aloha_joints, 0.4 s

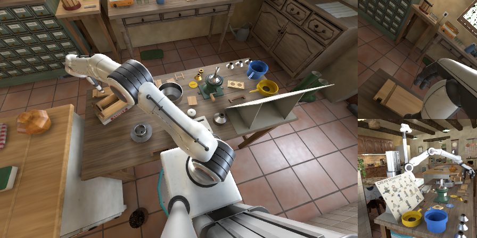R joints -39 54 60 -48 49 48, 738 465 71, 1 -1 -100, 100 0 1, 79, tips 22 16 177, 33 117 178, 9 117 178, -14 57 94, -31 56 85. Torso joints 451. Base. Camera 5 141 738, 46 -13 -88, -27 -96 0
[-0.685, 0.934, 1.045, -0.844, 0.850, 0.840, 0.58, 0.022, 0.016, 0.177, 0.033, 0.117, 0.178, 0.009, 0.117, 0.178, -0.014, 0.057, 0.094, -0.031, 0.056, 0.085, 0.451, 0.000, 0.000, 0.000]

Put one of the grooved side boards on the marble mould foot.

[-0.685, 0.952, 1.031, -0.840, 0.837, 0.851, 0.58, 0.022, 0.016, 0.177, 0.033, 0.117, 0.178, 0.009, 0.117, 0.178, -0.014, 0.057, 0.094, -0.030, 0.056, 0.085, 0.451, 0.000, 0.000, 0.000]
